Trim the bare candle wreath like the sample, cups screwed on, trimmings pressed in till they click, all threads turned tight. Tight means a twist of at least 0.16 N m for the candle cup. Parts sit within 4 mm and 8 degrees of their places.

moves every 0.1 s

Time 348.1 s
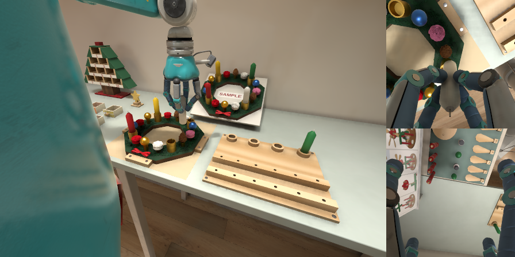C531 R628477233501600500445500583126t500427623i572500623m500572623r428500623e604443167 L492544347501600500597500476014t500513622i514500623m500486623r487500623e423474351 E557531

L472500491500501500500
L481500494
L490500496
L496499499499500501500
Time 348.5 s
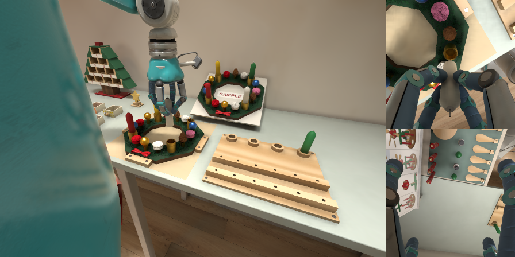C531 R629476233501600500445500584126t500427623i572500623m500572623r428500623e605443168 L487543346500600500597500475014t500513622i514500623m500486623r487500623e419463349 E557531

hold
hold
L500506499
L500514499
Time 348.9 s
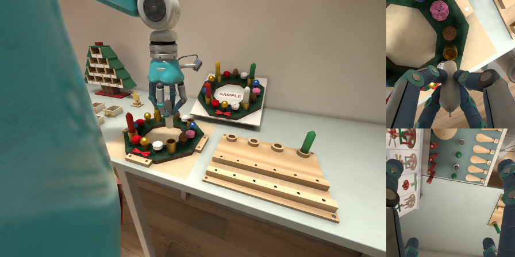C531 R629476233501600500445500584126t500427623i572500623m500572623r428500623e605443168 L487545346500600499597500475014t500513622i514500623m500486623r487500623e419465349 E557531

L500520500
L500523500
L499521499
L499516499
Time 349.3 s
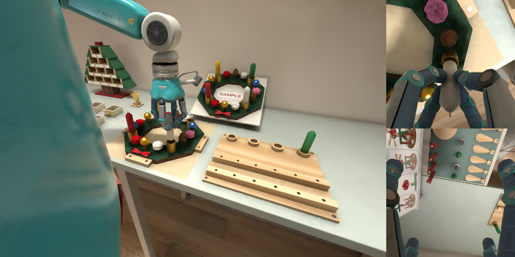C531 R629476233501600500445500584126t500427623i572500623m500572623r428500623e605443168 L487555346500600499597500475014t500513622i514500623m500486623r487500623e420473350 E557531

L499510500
L499506500
hold
hold
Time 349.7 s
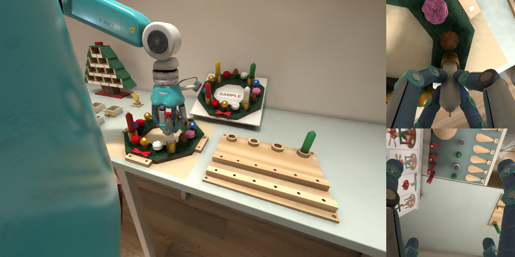C531 R629476233501600500445500584126t500427623i572500623m500572623r428500623e605443168 L487558346500600499597500475014t500513622i514500623m500486623r487500623e420476350 E557531

hold
L500500500
L500502500
L500504499
L499504499
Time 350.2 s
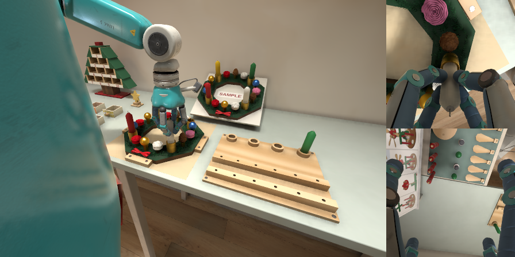C531 R629476233501600500445500584126t500427623i572500623m500572623r428500623e605443168 L487559346500600500597500475014t500513622i514500623m500486623r487500623e420477351 E557531

L499502500
L499501500
hold
L500500499
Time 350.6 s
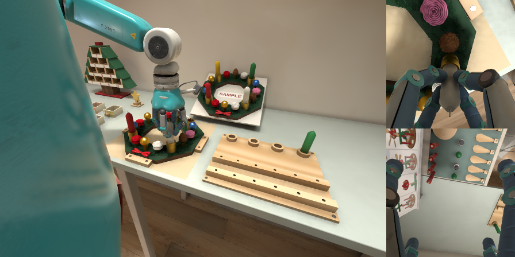C531 R629476233501600500445500584126t500427623i572500623m500572623r428500623e605443168 L487560346500600499597500475014t500513622i514500623m500486623r487500623e420478351 E557531

hold
hold
L499498500t500491495i486500492m500515492r516500491
Lt500496498i494500497m500506497r507500497
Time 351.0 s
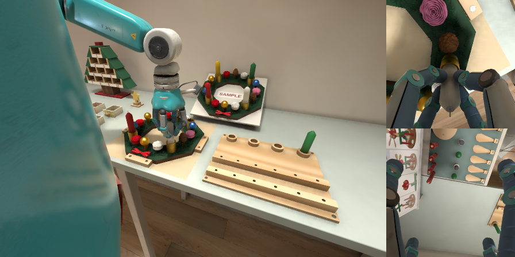C531 R629476233501600500445500584126t500427623i572500623m500572623r428500623e605443168 L487560346500600499597500475014t500513622i514500623m500486623r487500623e421478351 E557531

L499497500t500501500i501500500m500499500r499500500
L499496499t500502500i502500500m500498500r498500500
L500492499t500503500i503500500m500497500r497500500
L500487499t500504500i503500500m500497500r496500500
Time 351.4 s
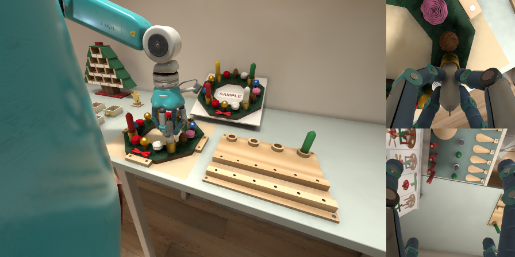C531 R629476233501600500445500584126t500427623i572500623m500572623r428500623e605443168 L487559346500600499597500475020t500516623i517500623m500483623r484500623e420477350 E557531

L500479500t500505500i505500500m500495500r493500500
L502472500t500504500
L513469499t500503500
L527470499
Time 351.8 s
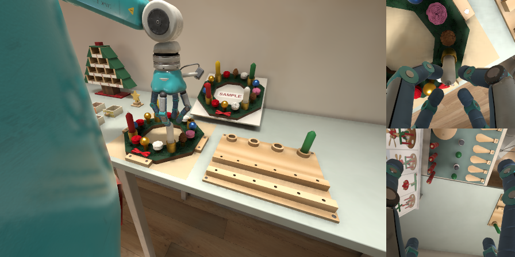C531 R629476233501600500445500584126t500427623i572500623m500572623r428500623e605443168 L489548346500600500597500475029t500521623i521500623m500479623r478500623e421471351 E557531

L543476498
L554483498
L558488498
L559491498
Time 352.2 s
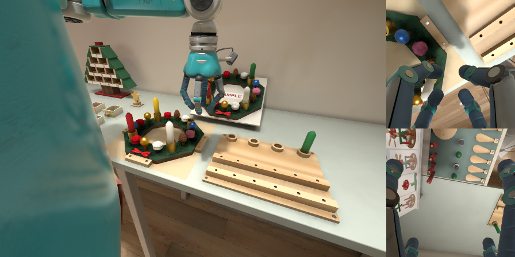C531 R630476233501600500445500584126t500427623i572500623m500572623r428500623e605443167 L511540345500600499597500475030t500522623i522500623m500478623r477500623e439485356 E557531

L558493497
L558495497
L559497497
L559498497501500499500
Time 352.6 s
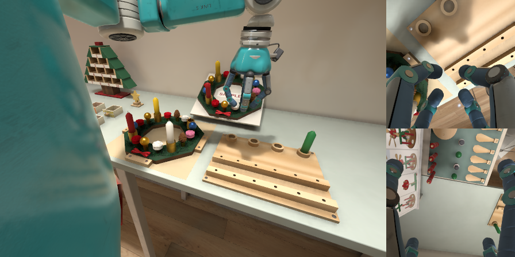C531 R630476233501600500445500584126t500427623i572500623m500572623r428500623e605443167 L538538344499600499597500475030t500522623i522500623m500478623r477500623e466492355 E557531

L558499497
L557500497
L557502498
L555503498
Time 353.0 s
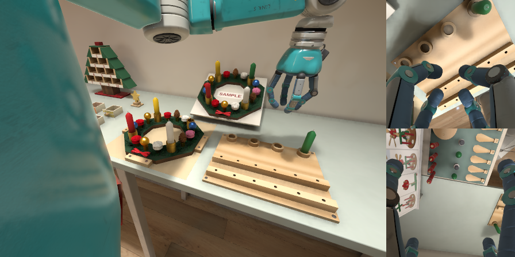C531 R629476233501600500445500584126t500427623i572500623m500572623r428500623e605443167 L563539342500600500597500475030t500522623i522500623m500478623r477500623e491492347 E557531

L548503498
L538503499501499499500
L527502499
L518502499
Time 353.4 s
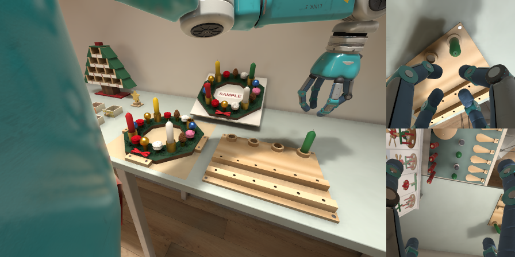C531 R629476233501600500445500584126t500427623i572500623m500572623r428500623e605443168 L581541341500600500597500476030t500522623i522500623m500478623r477500623e509489335 E557531

L509501500
hold
hold
hold
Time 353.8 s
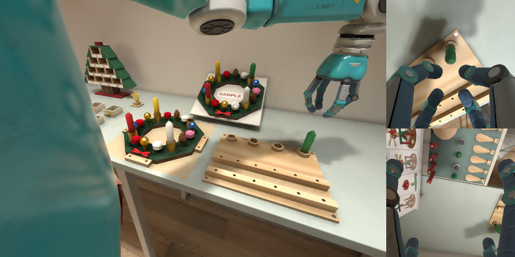C531 R629476233501600500445500584126t500427623i572500623m500572623r428500623e605443167 L584541341500600500597500476030t500522623i522500623m500478623r477500623e511488333 E557531

hold
L499510499
L499522499
L499532499
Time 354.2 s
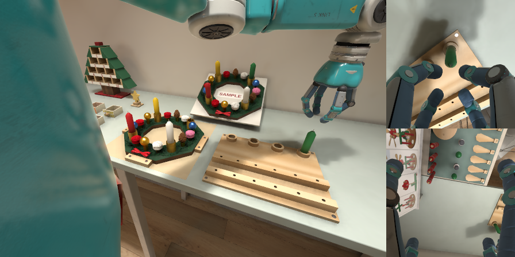C531 R629476233501600500445500584126t500427623i572500623m500572623r428500623e605443168 L584546341500600500597500476030t500522623i522500623m500478623r477500623e511490332 E557531

L499537499
L499535499
L499528500
L499519500
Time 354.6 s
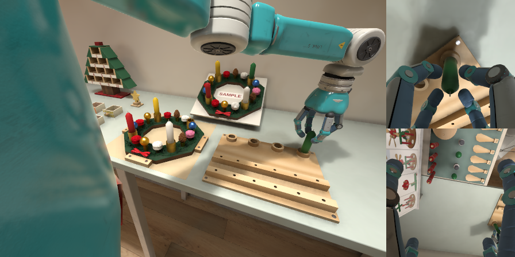C531 R629476233501600500445500584126t500427623i572500623m500572623r428500623e605443167 L584562341500600500597500476030t500522623i522500623m500478623r477500623e513496327 E557531

L499511500
L500504499
L499500499
hold
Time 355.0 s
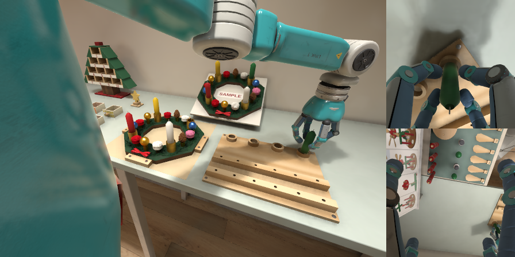C531 R629476233501600500445500584126t500427623i572500623m500572623r428500623e605443168 L584565341500600500597500476030t500522623i522500623m500478623r477500623e514497326 E557531

hold
L499498500500501500500t500497500i496500500m500504500r505500499
L499498500500502500500t500496500r506500499
L500498499500503500500t500496500i496500500m500505500r506500500
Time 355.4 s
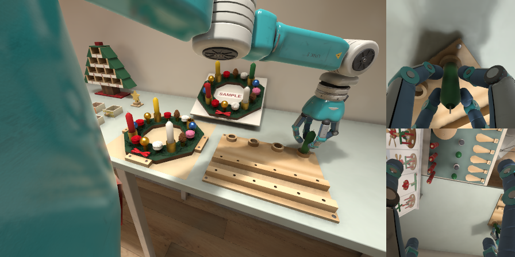C531 R629476233501600500445500584126t500427623i572500623m500572623r428500623e605443168 L584565341500600500597500474026t500520623i520500623m500481623r481500623e514497326 E557531

L499499499500503500500t500496500i495500500m500505500r504500500
L499499500500503500500t500496500i495500500m500505500r505500500
L499497500500503500500t500496500i495500500m500505500r505500500
L500492499t500499500i497500500m500501500r503500500
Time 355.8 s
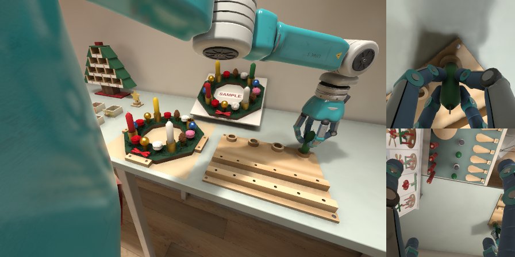C531 R629476233501600500445500584126t500427623i572500623m500572623r428500623e605443168 L584565341500600500595500470018t500516623i516500624m500485624r485500624e514497326 E557531

L499486500t500496498i493500496m500507496r507500496
L499478500t500492495i486500492m500514492r513500492
L497471500t500488493i482500489m500518489r518500489
L486468505t500489494i483500490m500517490r517500490e481494523
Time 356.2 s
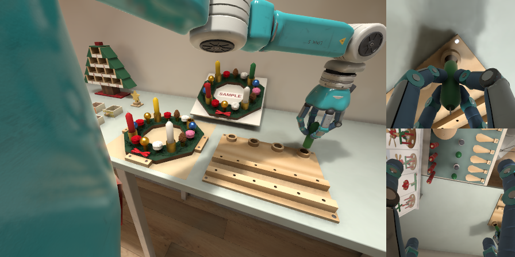C531 R629476233501600500445500584126t500427623i572500623m500572623r428500623e605443167 L584556342500600500595500469015t500514622i514500623m500486622r486500622e512494330 E557531

L473470511m500516491e469499530
L461477517
L454483519
L451488519
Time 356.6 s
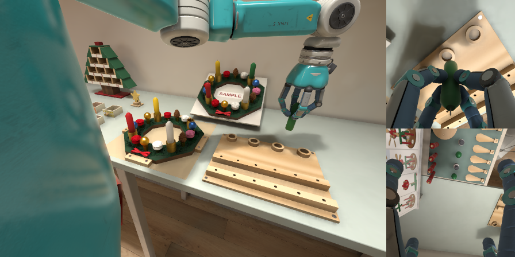C531 R629476233500600500445500584126t500427623i572500623m500572623r428500623e605442167 L568546349500600501595500470014t500514622i514500622m500487622r486500622e495494344 E557531

L451490520
L451492521
L450494521
L450495520
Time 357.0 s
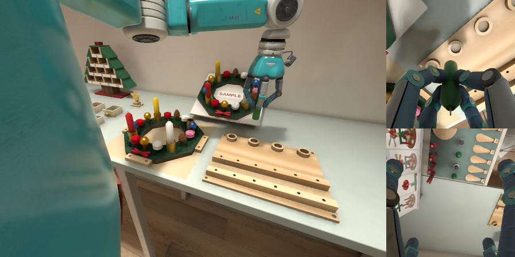C531 R630476233500600500445500584126t500427623i572500623m500572623r428500623e605443168 L547543358500600501595500469014t500514622i514500622m500487622r486500622e474492354 E557531

L451496520
L451497521
L450498521
L450498521
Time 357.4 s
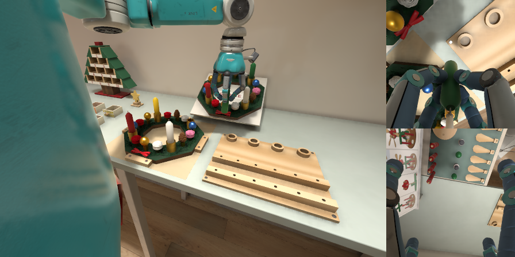C531 R629476233500600500445500584126t500427623i572500623m500572623r428500623e605443168 L525543368500600501595500469014t500514622i514500622m500487622r486500622e453488357 E557531

L451498521
L456499518
L463499515
L472500512
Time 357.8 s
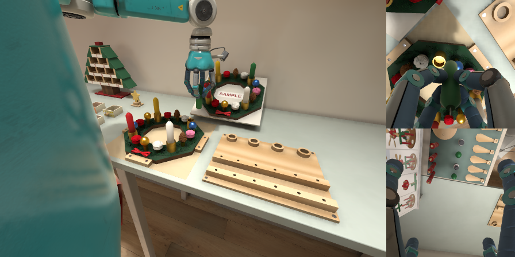C531 R628477233501600500445500583126t500427623i572500623m500572623r428500623e604443167 L506544375500600500595500470014t500514622i514500622m500487622r486500622e435481355 E557531

L481499508
L489499504
hold
hold
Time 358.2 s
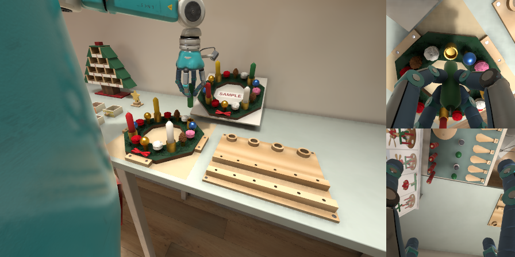C531 R629476233501600500445500584126t500427623i572500623m500572623r428500623e605443168 L501543379500600500595500469014t500514622i514500622m500487622r486500622e433478355 E557531

hold
L500506500
L500514500
L499520500
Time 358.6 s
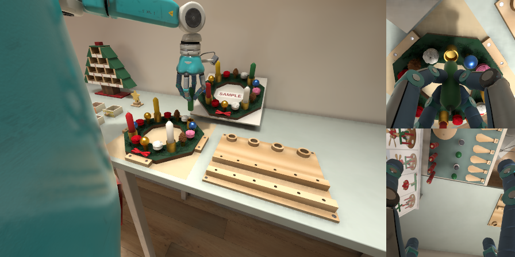C531 R629476233501600500445500584126t500427623i572500623m500572623r428500623e605443168 L501547379500600500595500469014t500514622i514500622m500487622r486500622e433480355 E557531

L499523500
L499521500
L499517499
L499510499
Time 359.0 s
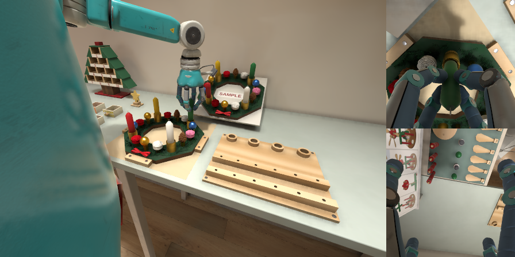C531 R629476233501600500445500584126t500427623i572500623m500572623r428500623e605443168 L501556379500600500595500469014t500514622i514500622m500487622r486500622e435485355 E557531

L499505499
hold
hold
L500499500
hold
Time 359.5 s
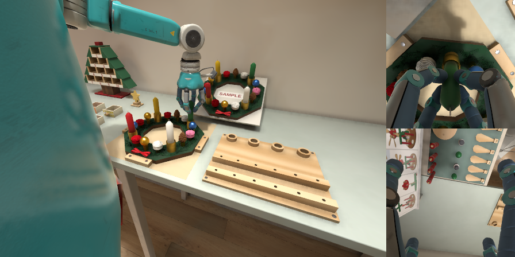C531 R629476233501600500445500584126t500427623i572500623m500572623r428500623e605442168 L501558379500600500595500469014t500514622i514500622m500487622r486500622e435486355 E557531

hold
L499500500
L499503500
L500504499
L500503499
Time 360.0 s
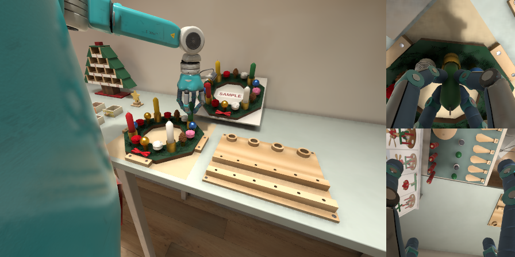C531 R629476233501600500445500584126t500427623i572500623m500572623r428500623e605443168 L501559379500600500595500469014t500514622i514500622m500487622r486500622e435487355 E557531

L499502500
L499501500
hold
hold
Lt500493497i490500495m500510495r510500495
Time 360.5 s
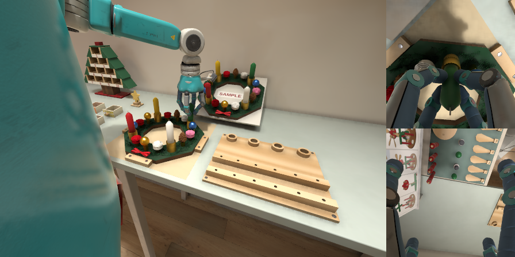C531 R629476233501600500445500584126t500427623i572500623m500572623r428500623e605443168 L501560379500600500595500469014t500514622i514500622m500487622r486500622e435487355 E557531

L499498500t500499499i498500499m500502499r502500499
L499497500t500501500i501500500m500499500r499500500
L499496500t500502500i502500500m500498500r498500500
L500492499t500503500i503500500m500497500r497500500
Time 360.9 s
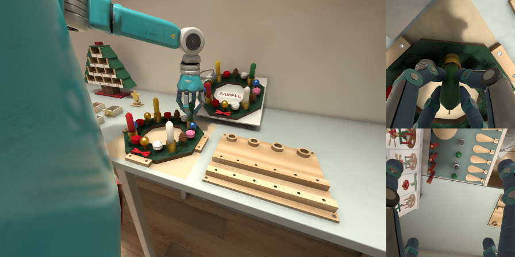C531 R629476233501600500445500584126t500427623i572500623m500572623r428500623e605443168 L501559379500600500595500469019t500517622i517500623m500484623r484500623e435487355 E557531

L500487499t500506500i506500500m500493500r493500500
L499480500t500507500i507500500m500492500r492500500
L499472500i506500500
L498463501
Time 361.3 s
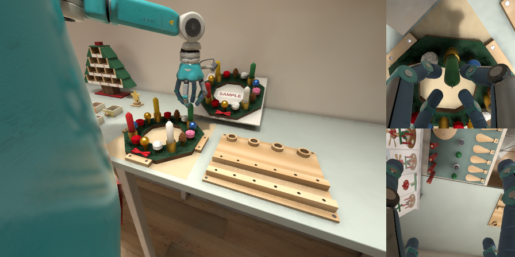C531 R629476233501600500445500584126t500427623i572500623m500572623r428500623e605443168 L501549379500600500595500469033t500524622i523500623m500477623r477500623e434482355 E557531

L496457502
L492453505
L488453507
L482456512499500500500
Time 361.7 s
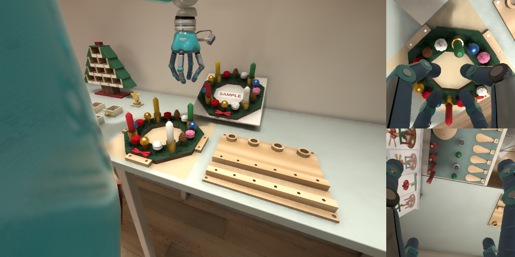C531 R629476233501600500445500584126t500427623i572500623m500572623r428500623e605442168 L497530382500600500595500469035t500524622i524500623m500476623r476500623e430472354 E557531

L477461516
L473472518
L472483518
L477493515
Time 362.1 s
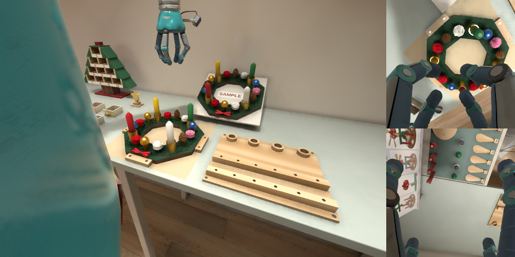C531 R629476233501600500445500584126t500427623i572500623m500572623r428500623e605443168 L486519390500600500595500469035t500524622i524500623m500476623r476500623e425463352 E557531

L484499511
L492500506
hold
hold
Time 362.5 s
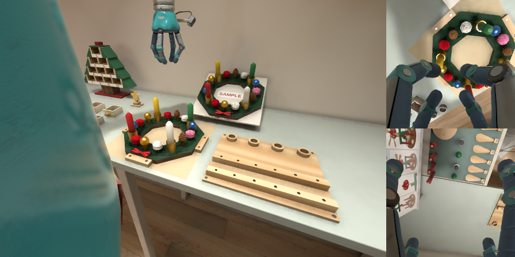C531 R629476233501600500445500584126t500427623i572500623m500572623r428500623e605443168 L483520392500600500595500469035t500524622i524500623m500476623r476500623e423461351 E557531

L499499499
hold
hold
hold
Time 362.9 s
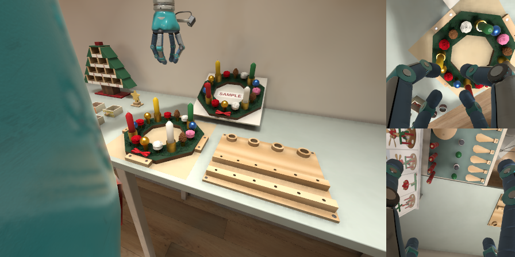C531 R629476233501600500445500584126t500427623i572500623m500572623r428500623e605443168 L483520392500600500595500469035t500524622i524500623m500476623r476500623e423461351 E557531

hold
